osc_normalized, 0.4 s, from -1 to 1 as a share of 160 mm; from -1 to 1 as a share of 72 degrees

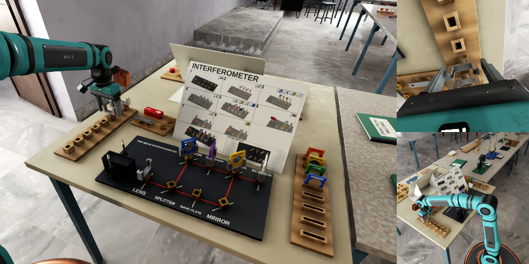R 632 302 58, 1 0 -100, -24 97 0, 80. Base. Camera 200 -468 580, 64 47 -61, 61 -79 3

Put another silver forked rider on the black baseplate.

[-0.001, -0.002, -0.002, 0.000, 0.000, 0.000, 0.27, 0.000, 0.000, 0.000]
